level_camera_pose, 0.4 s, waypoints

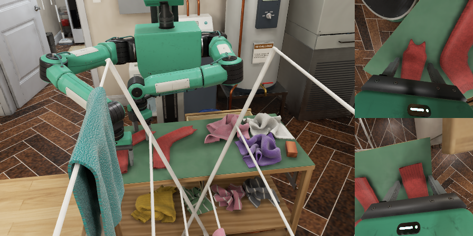R -237 676 796, -1 100 0, -99 -1 -10, 78. L -173 672 981, -1 100 1, 67 1 -74, 78. Base. Camera 1531, -2 53 85, 100 4 0
R441669449499600500401499490078 L457668495499600501567501426078 B500500500

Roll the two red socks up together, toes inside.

R441671449499600500401499490078 L457670495499600501567501426078
